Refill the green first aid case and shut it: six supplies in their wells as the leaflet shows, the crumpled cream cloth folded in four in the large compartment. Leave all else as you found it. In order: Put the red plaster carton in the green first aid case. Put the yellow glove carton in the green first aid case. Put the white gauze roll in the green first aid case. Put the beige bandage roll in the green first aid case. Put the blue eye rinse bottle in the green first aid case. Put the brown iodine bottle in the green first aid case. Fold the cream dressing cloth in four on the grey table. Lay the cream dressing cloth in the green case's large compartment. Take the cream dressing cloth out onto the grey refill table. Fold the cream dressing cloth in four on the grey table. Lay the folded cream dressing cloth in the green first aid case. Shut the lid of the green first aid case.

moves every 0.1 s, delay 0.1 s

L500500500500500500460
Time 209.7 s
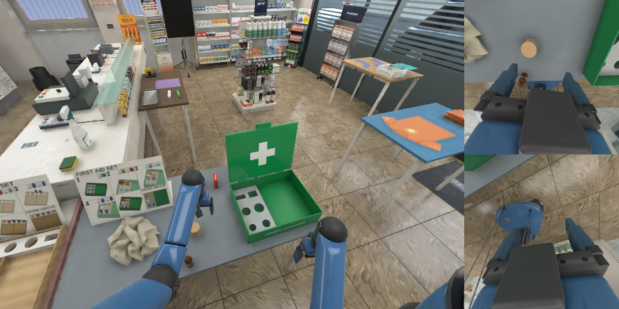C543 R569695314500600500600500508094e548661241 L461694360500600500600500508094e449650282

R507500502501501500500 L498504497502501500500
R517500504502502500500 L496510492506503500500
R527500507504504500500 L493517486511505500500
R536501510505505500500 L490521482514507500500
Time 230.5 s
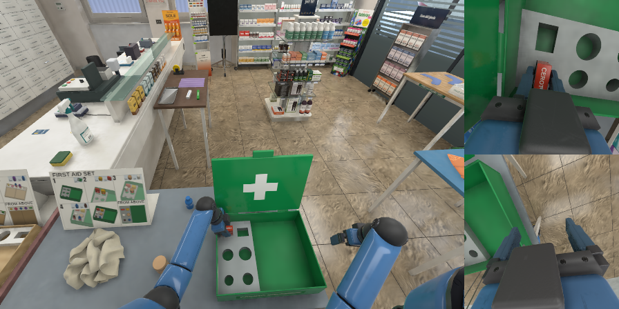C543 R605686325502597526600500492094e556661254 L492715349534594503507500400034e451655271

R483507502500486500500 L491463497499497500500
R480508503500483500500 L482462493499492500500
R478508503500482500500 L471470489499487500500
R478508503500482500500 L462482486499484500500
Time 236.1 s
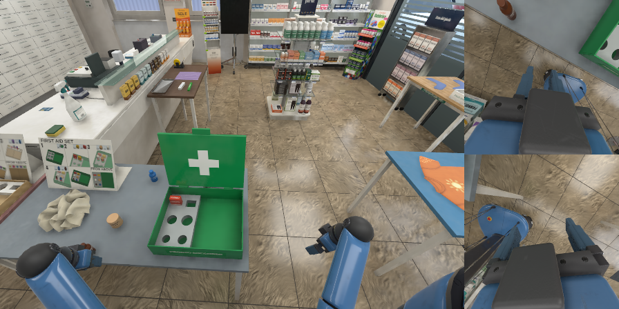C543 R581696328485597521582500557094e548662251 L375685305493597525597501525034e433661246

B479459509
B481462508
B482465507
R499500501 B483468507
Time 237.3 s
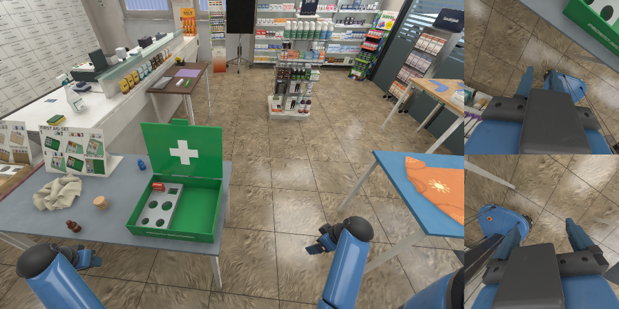C543 R581696328485597521582500557094e550662250 L375685305493597525597501525034e435661245

B503494507
B507488515
B511480523
B515474531
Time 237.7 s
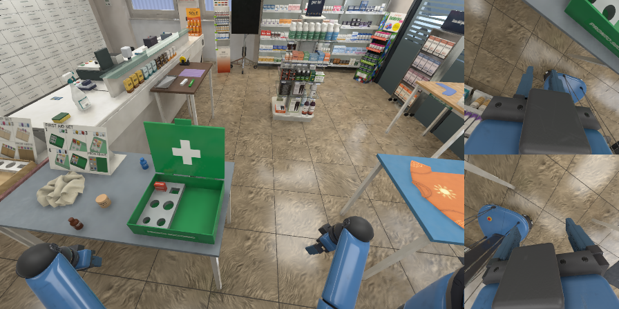C543 R582695328485597521582500557094e552662249 L376686306494597525597500525034e436661245

B518468538
B521463545
B524457551
B528453557
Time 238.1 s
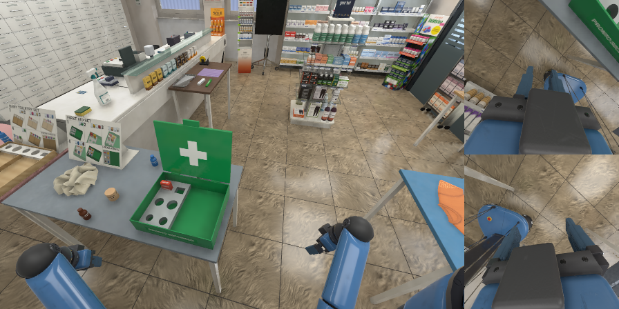C543 R581695328485597521582500557094e549662248 L375685305493597525597500525034e434661245

B531450562
B532447566
B534443570
B536441572
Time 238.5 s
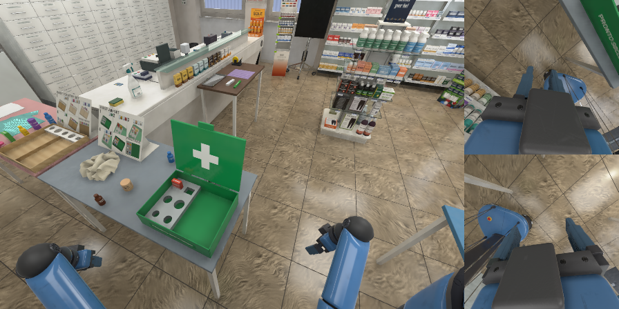C543 R581695328485597521582500557094e549662247 L375685305493597525597500525034e433661245

B537440574
B537440574
B536441574
B536442573
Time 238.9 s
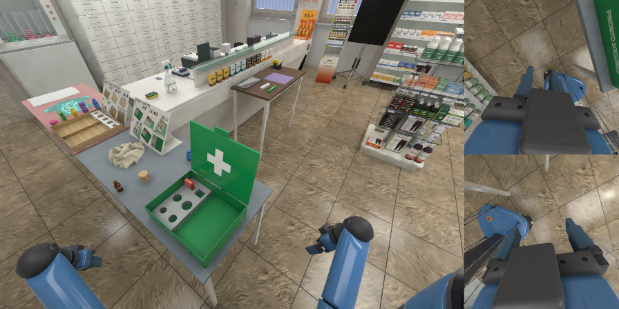C543 R581696328485597521582500557094e548662247 L375685305493597525597500525034e432661244

B535443571
B533444568
B531448564
B529452559
